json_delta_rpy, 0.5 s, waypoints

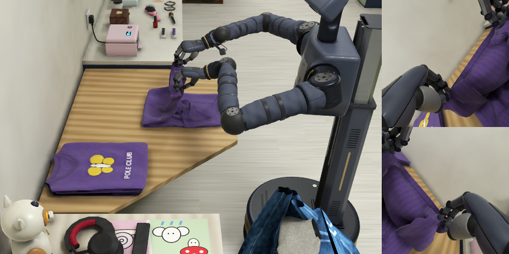R 614 -216 898, 50 2 -87, 78 43 46, 0, tips 15 48 121, 26 55 125, 5 57 125, -12 51 122, -28 53 109. L 591 0 898, 49 9 -87, -86 25 -45, 0, tips 15 -48 121, 19 -60 126, 4 -55 124, -12 -52 122, -28 -53 109. Base. Camera 419 1641 1859, 6 -82 -57, -100 -9 2

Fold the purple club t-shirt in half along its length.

{"right": {"position": {"x": -18.6, "y": -0.7, "z": -28.1}, "rotation": {"roll": 0.2, "pitch": -1.4, "yaw": 0.0}, "thumb": {"thumb_x": 4.6, "thumb_y": 23.8, "thumb_z": -13.6}, "index": {"index_x": -6.2, "index_y": -16.4, "index_z": -7.8}, "middle": {"middle_x": -0.1, "middle_y": -9.4, "middle_z": -4.6}, "ring": {"ring_x": 0.0, "ring_y": 0.4, "ring_z": 0.0}, "little": {"little_x": 0.1, "little_y": 0.9, "little_z": 0.0}}, "left": {"position": {"x": -19.1, "y": -3.0, "z": -28.5}, "rotation": {"roll": 0.0, "pitch": -1.1, "yaw": 0.0}, "thumb": {"thumb_x": 4.4, "thumb_y": -23.2, "thumb_z": -13.9}, "index": {"index_x": 0.3, "index_y": 22.2, "index_z": -9.3}, "middle": {"middle_x": 0.6, "middle_y": 7.6, "middle_z": -3.8}, "ring": {"ring_x": 0.0, "ring_y": -1.8, "ring_z": -0.1}, "little": {"little_x": 0.4, "little_y": -1.4, "little_z": 0.0}}, "base": {"forward": -0.2, "left": 0.0, "turn_left": 0.0}}
